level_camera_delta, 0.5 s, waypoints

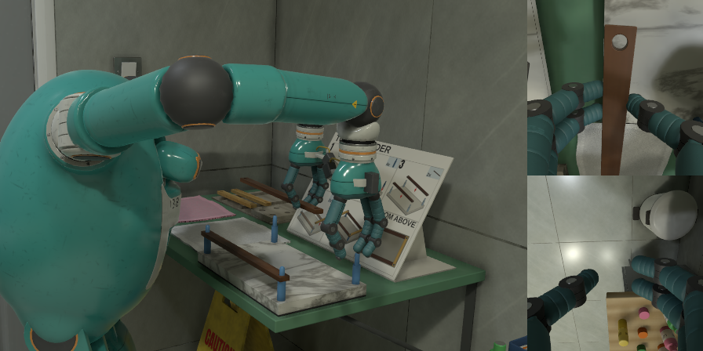R 154 329 1006, 0 100 0, 84 -1 54, 29, tips 0 -24 145, 12 23 146, -12 23 146. L 99 354 1403, -5 100 5, -85 -1 -53, 16, tips 0 17 144, 12 -16 146, -12 -17 146. Base. Camera 507, 1 21 98, 100 -3 0

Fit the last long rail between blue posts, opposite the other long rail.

R500500500500500500501t500500500i500500500m500500500 L565533348499501499486t500485494i500513495m500513495 B500500500
